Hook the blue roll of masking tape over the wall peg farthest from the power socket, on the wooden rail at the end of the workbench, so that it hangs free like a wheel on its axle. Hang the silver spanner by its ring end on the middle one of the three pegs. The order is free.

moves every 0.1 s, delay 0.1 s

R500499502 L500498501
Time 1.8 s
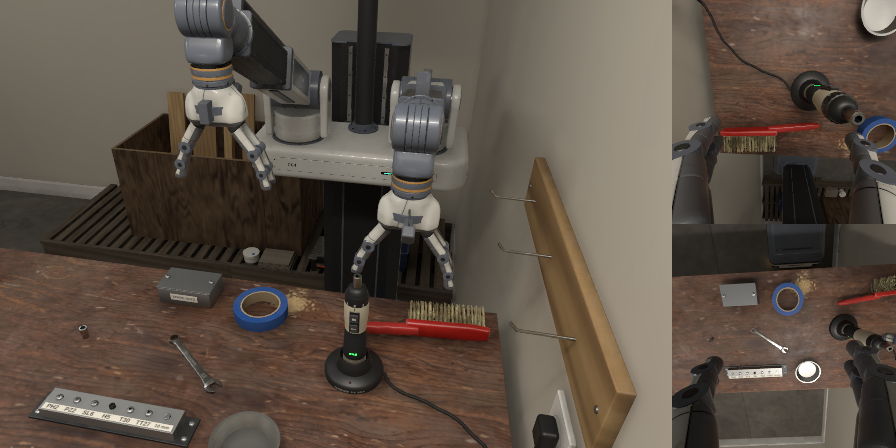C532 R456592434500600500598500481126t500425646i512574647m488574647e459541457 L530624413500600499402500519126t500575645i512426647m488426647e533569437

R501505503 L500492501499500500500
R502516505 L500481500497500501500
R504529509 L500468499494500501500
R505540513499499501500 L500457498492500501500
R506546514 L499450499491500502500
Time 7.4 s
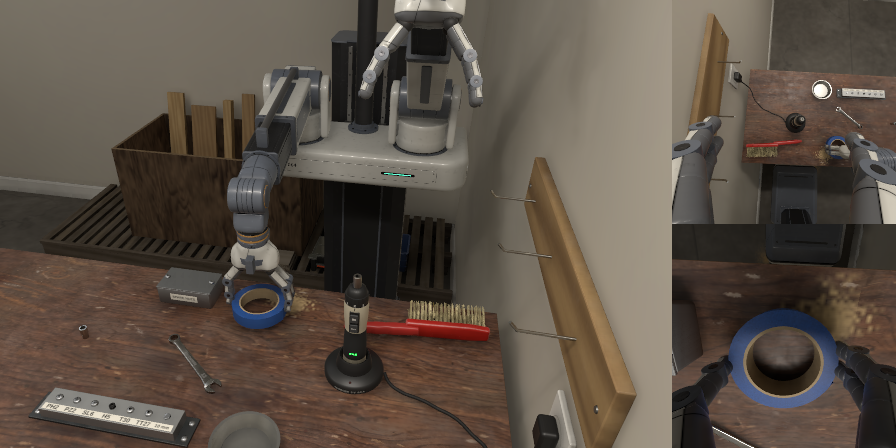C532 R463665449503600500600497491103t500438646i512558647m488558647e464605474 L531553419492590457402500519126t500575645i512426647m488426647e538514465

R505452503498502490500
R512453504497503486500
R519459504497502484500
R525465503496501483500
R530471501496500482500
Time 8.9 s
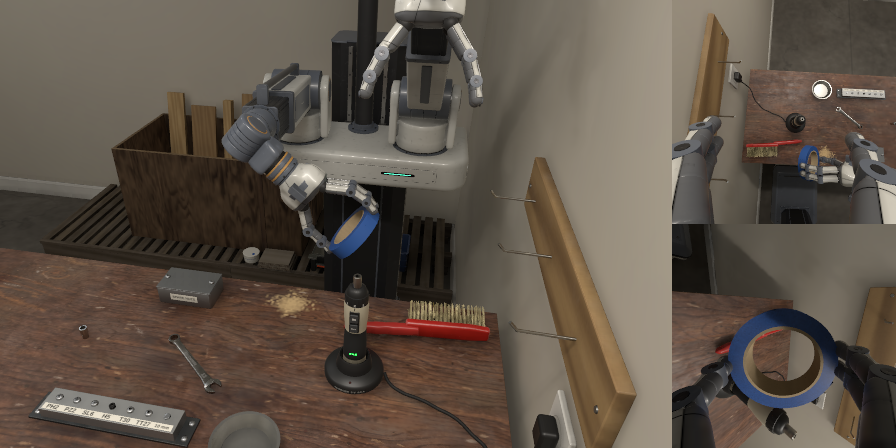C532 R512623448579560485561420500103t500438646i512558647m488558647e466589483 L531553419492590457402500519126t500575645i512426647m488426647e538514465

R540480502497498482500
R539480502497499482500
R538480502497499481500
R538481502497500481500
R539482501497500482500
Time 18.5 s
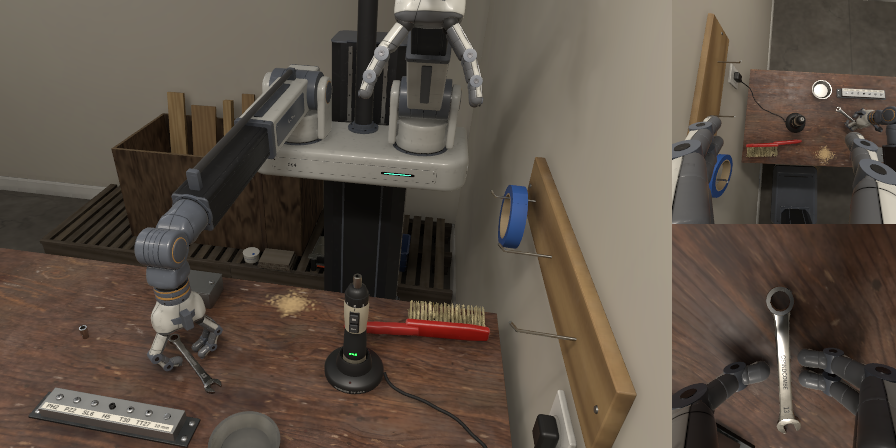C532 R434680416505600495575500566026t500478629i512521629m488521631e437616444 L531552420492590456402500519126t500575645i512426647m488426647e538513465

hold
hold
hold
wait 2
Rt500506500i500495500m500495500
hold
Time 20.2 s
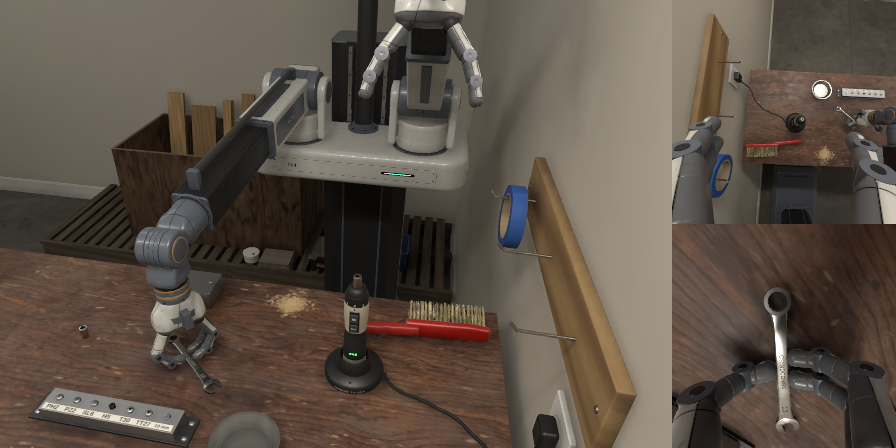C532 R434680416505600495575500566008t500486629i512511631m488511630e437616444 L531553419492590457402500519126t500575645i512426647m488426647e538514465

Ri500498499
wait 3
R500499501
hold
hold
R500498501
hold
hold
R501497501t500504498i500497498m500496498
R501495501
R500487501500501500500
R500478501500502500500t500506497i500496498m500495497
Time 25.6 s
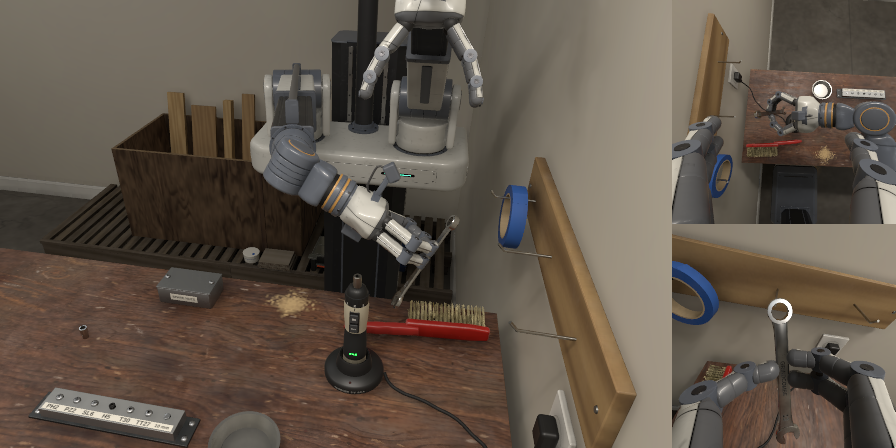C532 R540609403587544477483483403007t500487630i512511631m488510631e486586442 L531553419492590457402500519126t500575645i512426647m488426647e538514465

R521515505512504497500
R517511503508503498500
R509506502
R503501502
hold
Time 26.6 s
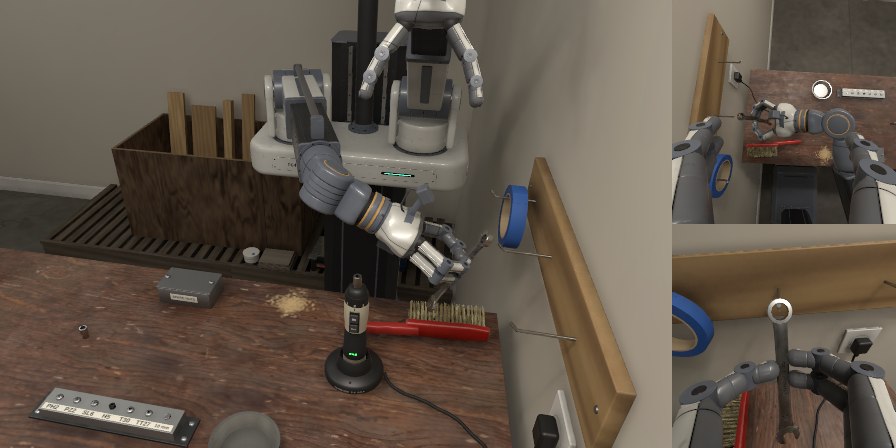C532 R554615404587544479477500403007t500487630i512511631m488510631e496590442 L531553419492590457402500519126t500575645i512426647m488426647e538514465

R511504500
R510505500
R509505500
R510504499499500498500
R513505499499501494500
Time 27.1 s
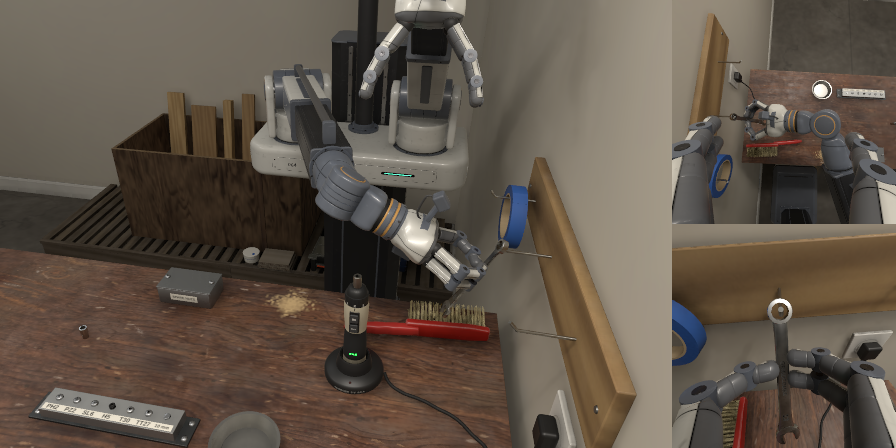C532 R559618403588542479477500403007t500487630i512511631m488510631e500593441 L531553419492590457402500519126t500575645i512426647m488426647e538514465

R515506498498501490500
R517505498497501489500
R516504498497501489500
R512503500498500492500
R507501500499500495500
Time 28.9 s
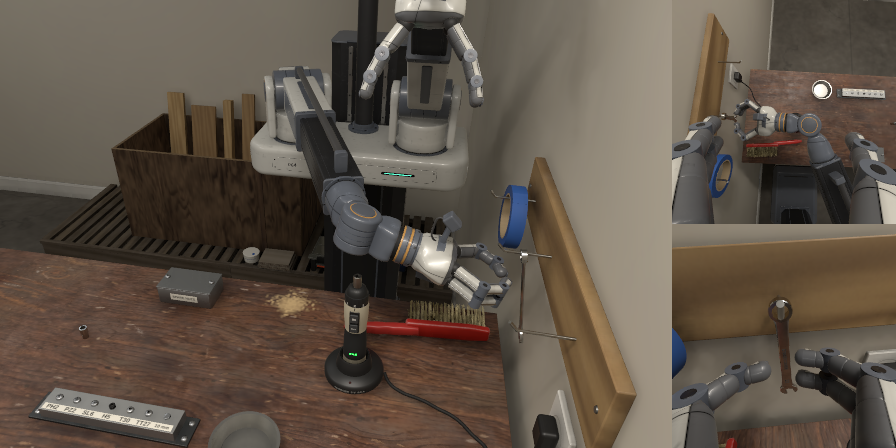C532 R568621402594525477476500403030t500476630i512523631m488523631e504605441 L531553419492590457402500519126t500575645i512426647m488426647e538514465

hold
hold
hold
R495496503
R486493505
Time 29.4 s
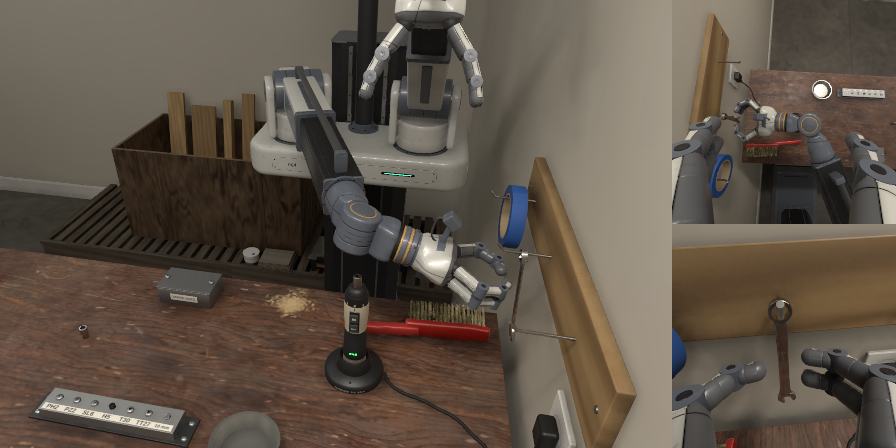C532 R567621402594525477476500403032t500475630i512524631m488524631e504605441 L531553419492590457402500519126t500575645i512426647m488426647e538514465

R475489507
R465485510
R461484511
R460484511
R466486509
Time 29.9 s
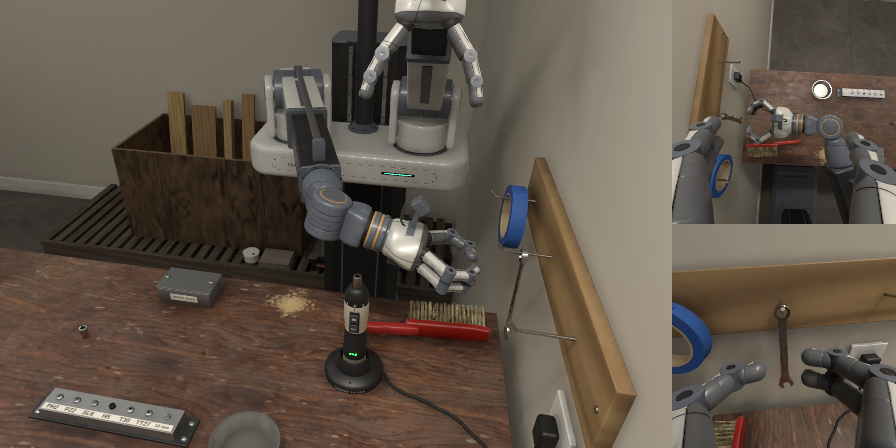C532 R552615406594525476476500403032t500475630i512524631m488524631e489599446 L531553419492590457402500519126t500575645i512426647m488426647e538514465

R475489507
R486493505
hold
hold
hold
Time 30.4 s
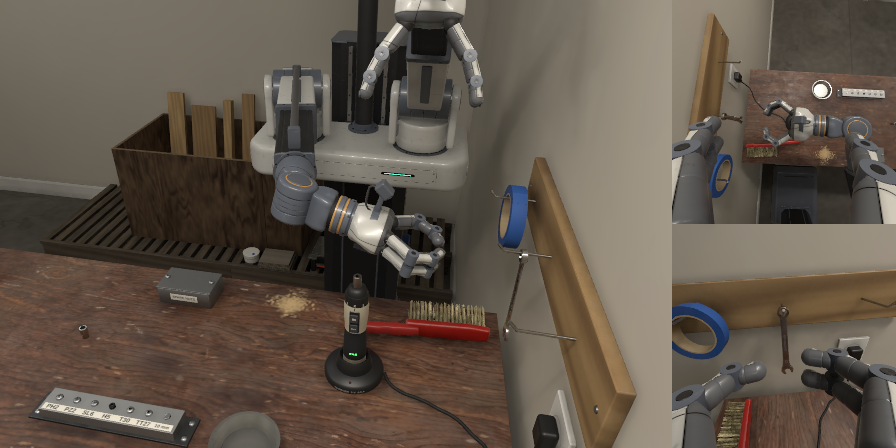C532 R543612408594525477476500403032t500475630i512524631m488524631e483597448 L531553419492590457402500519126t500575645i512426647m488426647e538514465

hold
hold
hold
hold
hold
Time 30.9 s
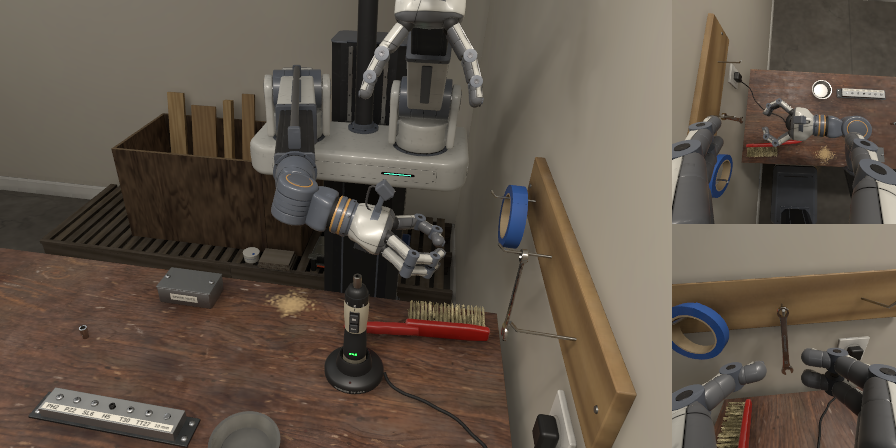C532 R543612408594525477476500403032t500475630i512524631m488524631e483597448 L531553419492590457402500519126t500575645i512426647m488426647e538514465

hold
hold
hold
hold
hold
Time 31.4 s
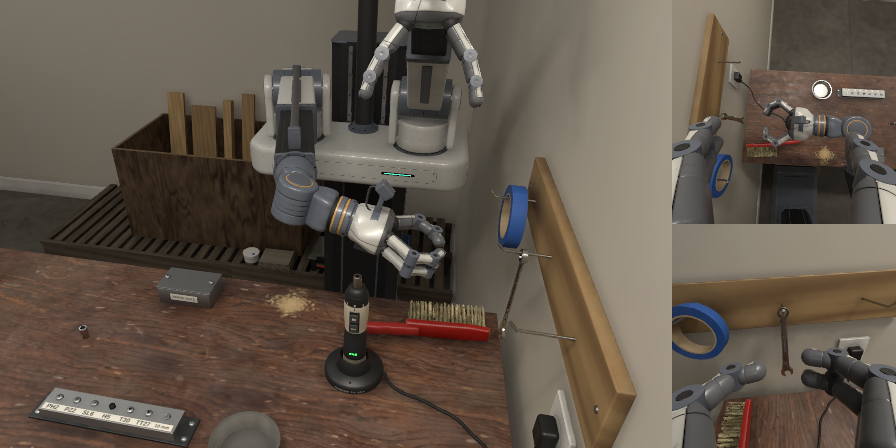C532 R543612408594525477476500403032t500475630i512524631m488524631e483597448 L531553419492590457402500519126t500575645i512426647m488426647e538514465

hold
hold
hold
hold
hold
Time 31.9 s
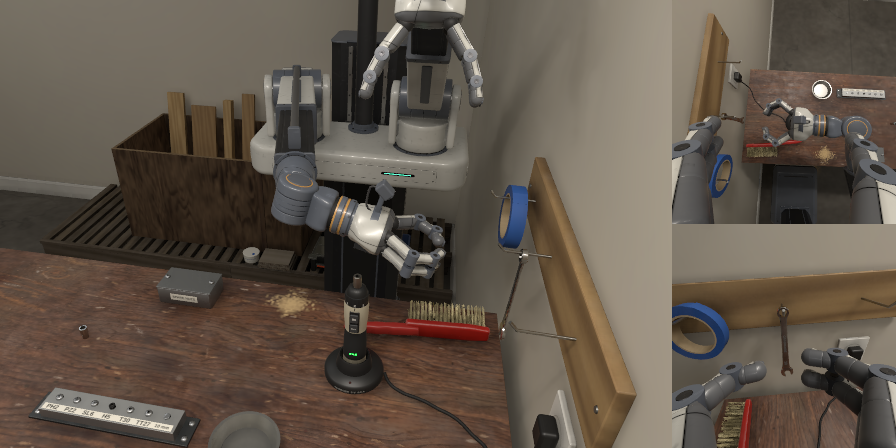C532 R543612408594525477476500403032t500475630i512524631m488524631e483597448 L531553419492590457402500519126t500575645i512426647m488426647e538514465

hold
hold
hold
hold
hold
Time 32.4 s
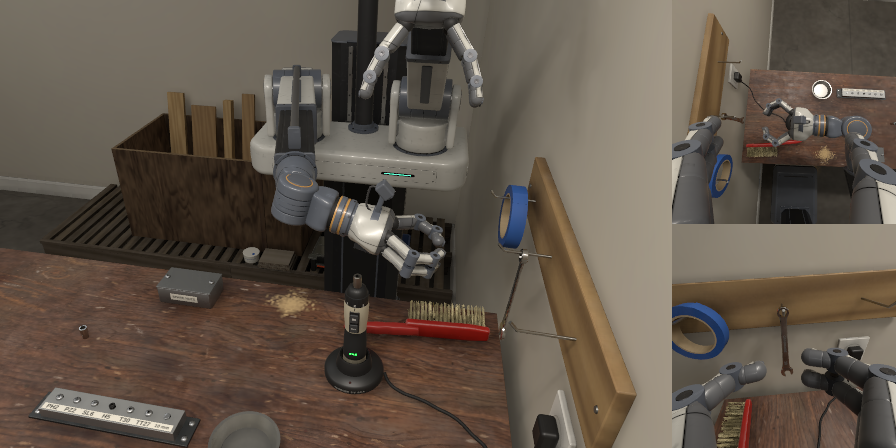C532 R543612408594525477476500403032t500475630i512524631m488524631e483597448 L531553419492590457402500519126t500575645i512426647m488426647e538514465

done
